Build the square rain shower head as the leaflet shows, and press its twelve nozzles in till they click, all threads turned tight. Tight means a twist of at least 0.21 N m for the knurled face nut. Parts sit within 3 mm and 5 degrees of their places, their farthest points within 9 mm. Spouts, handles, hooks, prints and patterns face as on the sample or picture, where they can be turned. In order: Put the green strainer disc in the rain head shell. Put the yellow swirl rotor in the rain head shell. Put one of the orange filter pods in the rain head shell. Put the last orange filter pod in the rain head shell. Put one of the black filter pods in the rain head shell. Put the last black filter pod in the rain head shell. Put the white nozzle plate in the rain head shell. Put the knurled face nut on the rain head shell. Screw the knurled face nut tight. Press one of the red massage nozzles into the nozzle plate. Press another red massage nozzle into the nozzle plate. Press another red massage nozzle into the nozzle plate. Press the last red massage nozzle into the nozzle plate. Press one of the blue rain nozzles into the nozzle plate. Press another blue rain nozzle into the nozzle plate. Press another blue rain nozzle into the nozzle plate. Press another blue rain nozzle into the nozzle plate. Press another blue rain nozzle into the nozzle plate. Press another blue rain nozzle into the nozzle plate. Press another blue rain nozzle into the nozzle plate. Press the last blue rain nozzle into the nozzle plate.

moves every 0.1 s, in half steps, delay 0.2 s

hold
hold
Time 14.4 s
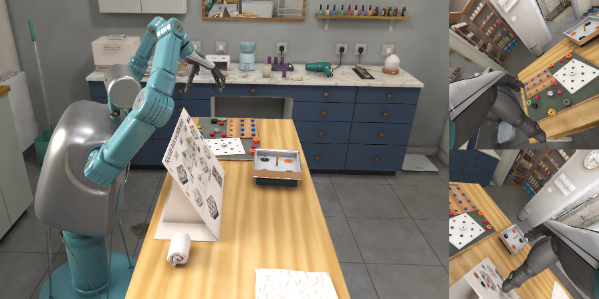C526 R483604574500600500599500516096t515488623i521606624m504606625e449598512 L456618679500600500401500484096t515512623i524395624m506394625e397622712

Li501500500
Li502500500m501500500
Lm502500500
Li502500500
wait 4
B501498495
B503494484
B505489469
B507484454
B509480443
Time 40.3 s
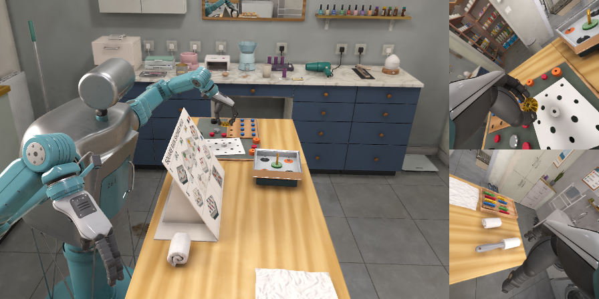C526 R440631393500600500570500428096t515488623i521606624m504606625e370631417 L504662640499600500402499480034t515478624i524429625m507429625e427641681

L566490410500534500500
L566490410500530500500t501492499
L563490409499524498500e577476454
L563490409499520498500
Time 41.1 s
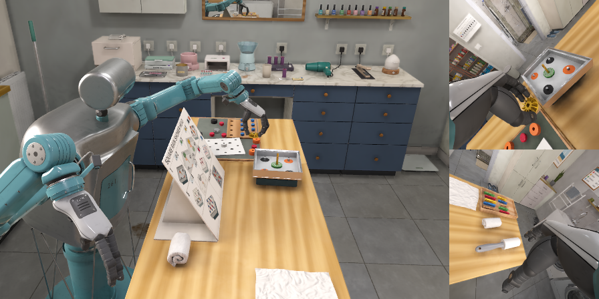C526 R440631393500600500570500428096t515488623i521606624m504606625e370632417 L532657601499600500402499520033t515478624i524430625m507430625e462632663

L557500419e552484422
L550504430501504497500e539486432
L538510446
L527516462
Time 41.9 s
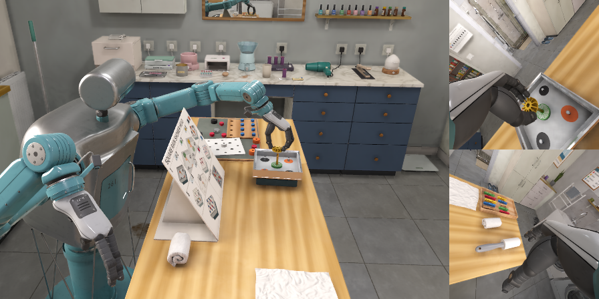C526 R440631393500600500570500428096t515488623i521606624m504606625e370632416 L550660576500600501404499526033t515478624i524430625m507430625e481628637

hold
hold
L501504502
L501510502
L502512499
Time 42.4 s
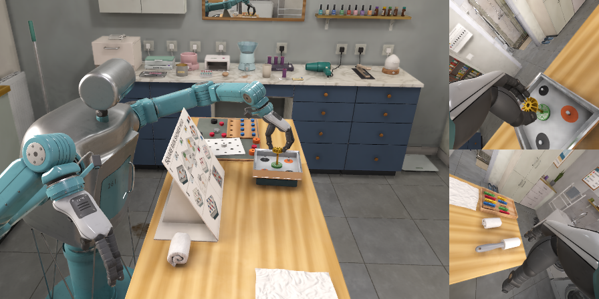C526 R440631393500600500570500428096t515488623i521606624m504606625e370632416 L550660576500600500404500526033t515478624i524430625m507430625e481629637

L502510499
L500508500
L498510501
L500514500
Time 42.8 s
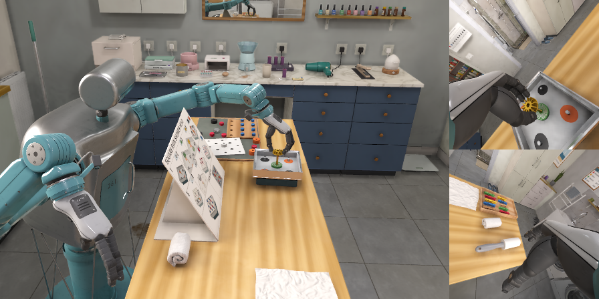C526 R440631393500600500570500428096t515488623i521606624m504606625e370632416 L551663576500600500404500526033t515478624i524430625m507430625e481630637

L500520500
L500528500
L500532500
L500532500t501493499m499505498
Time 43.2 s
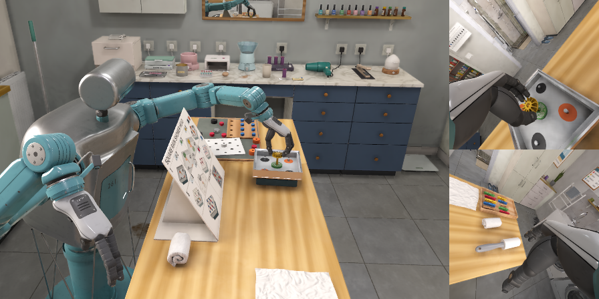C526 R440631393500600500570500428096t515488623i521606624m504606625e370632416 L551666576500600500403500526033t515478624i524430625m507430625e481631637

L500530500
L500524500
L500516500
hold
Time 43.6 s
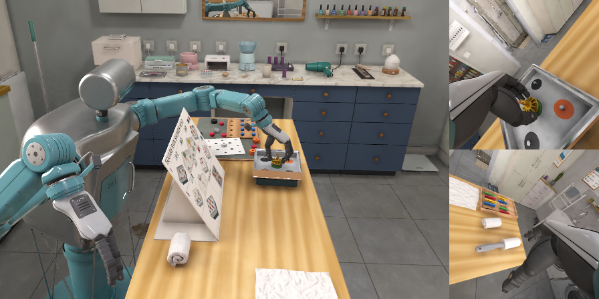C526 R440631393500600500570500428096t515488623i521606624m504606625e370632416 L551673576500600500404500526033t516478624i524430625m506430625e481634638

Lt500494499i499502500
Lt500495499i499501500m501503499
hold
hold
